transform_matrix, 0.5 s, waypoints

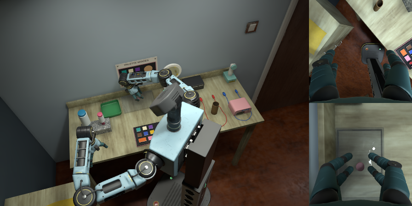R 532 -346 71, -28 -27 -92, -71 71 1, 35, tips 19 -26 131, 19 25 131, -19 26 131, -19 -26 131. L 407 241 248, 0 0 -100, 0 -100 0, 112, tips 19 66 131, 19 -66 131, -19 -66 131, -19 66 131. Base. Camera -246 570 1440, 36 -52 -78, -85 -52 -5
right matrix: -0.649 -0.706 -0.283 0.532 -0.652 0.708 -0.273 -0.346 0.393 0.007 -0.920 0.071; gripper: 0.035; thumb: 0.019 -0.026 0.131; index: 0.019 0.025 0.131; middle: -0.019 0.026 0.131; ring: -0.019 -0.026 0.131
left matrix: 1.000 0.000 -0.002 0.407 0.000 -1.000 -0.001 0.241 -0.002 0.001 -1.000 0.248; gripper: 0.112; thumb: 0.019 0.066 0.131; index: 0.019 -0.066 0.131; middle: -0.019 -0.066 0.131; ring: -0.019 0.066 0.131
base: 0.000 0.000 0.000

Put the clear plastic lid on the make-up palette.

right matrix: -0.648 -0.713 -0.268 0.532 -0.657 0.701 -0.277 -0.348 0.386 -0.003 -0.923 0.046; gripper: 0.034; thumb: 0.019 -0.025 0.131; index: 0.019 0.026 0.131; middle: -0.019 0.025 0.131; ring: -0.019 -0.025 0.131
left matrix: 1.000 0.000 -0.001 0.406 0.000 -1.000 -0.001 0.241 -0.001 0.001 -1.000 0.248
